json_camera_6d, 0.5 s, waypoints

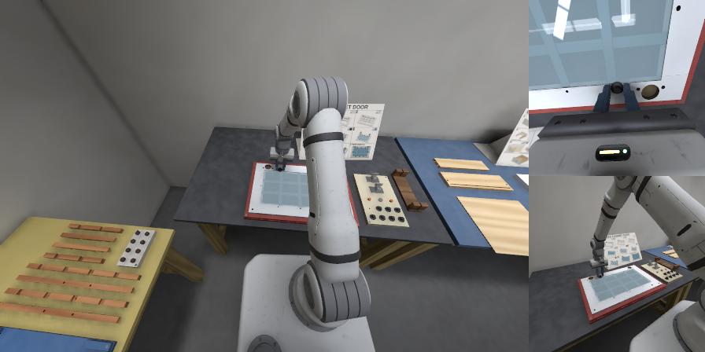R 83 -43 920, 0 64 77, -100 -7 6, 24. Base. Camera 738, 0 -63 -78
{"arm": {"position": [0.083, -0.043, 0.920], "rotation": [-0.091, 0.769, -0.633, -0.996, -0.072, 0.057], "gripper": 0.024}, "base": [0.000, 0.000, 0.000]}

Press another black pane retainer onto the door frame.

{"arm": {"position": [0.104, -0.049, 0.896], "rotation": [-0.091, 0.768, -0.633, -0.996, -0.071, 0.057], "gripper": 0.027}, "base": [0.000, 0.000, 0.000]}
